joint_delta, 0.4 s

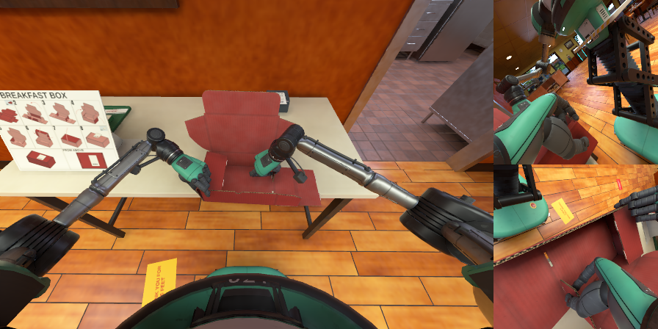R joints 47 34 -61 99 53 -75 -57, 471 -92 835, 39 -33 -86, -18 89 -42, 27, tips 19 32 123, 18 45 123, -1 104 124, -10 43 56, -22 42 51. L joints 34 38 -37 81 107 -99 -97, 372 144 860, -22 -34 -91, 50 76 -41, 24, tips 18 -17 124, 16 -66 125, 6 -46 64, -10 -42 58, -21 -41 53. Torso joints 300. Base. Head 0 48. Camera 105 1 1349, 62 0 -79, 0 -100 0

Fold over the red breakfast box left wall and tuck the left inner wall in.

R505488487478490488499485t500528488i503481490m503503501r500499500l500500501 L502482492461491499474486t497498500i499498501m500502506r500501505l500501503 T499 B500500500
